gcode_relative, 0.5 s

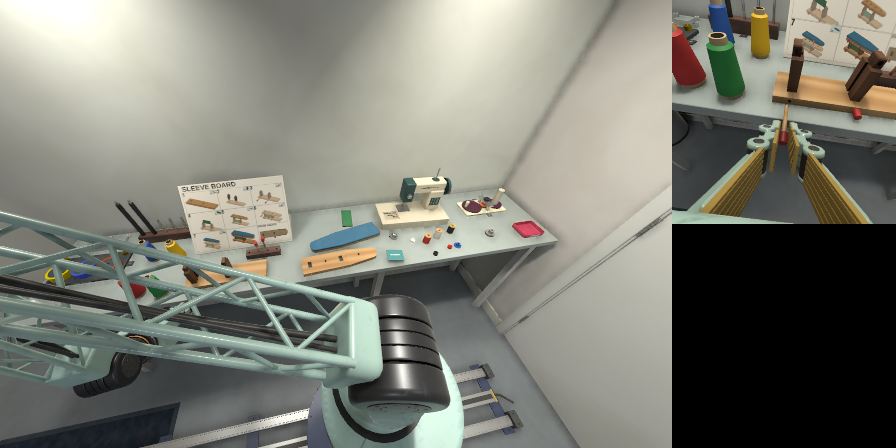R 711 185 28, 57 -49 -66, -65 -76 0, 13. Base. Camera 30 146 850, 44 -56 -70, -79 -61 0

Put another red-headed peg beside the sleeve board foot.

G91 G1 X5.2 Y-9.3 Z0.3 A-0.4 B-0.3 C-0.4 S0.4
